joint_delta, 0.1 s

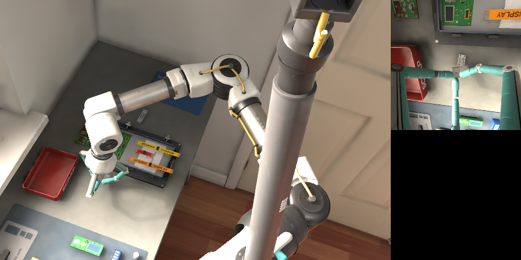R joints 108 18 -101 93 -86 74 69, 538 82 785, 6 10 -99, -99 -9 -7, 10, tips 0 -12 167, 13 9 169, -6 3 165. Torso joints 207. Camera -29 344 2037, 37 -42 -83, -62 -77 11

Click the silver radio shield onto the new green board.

R498546503469518509362490t500505497i495493496m500500500
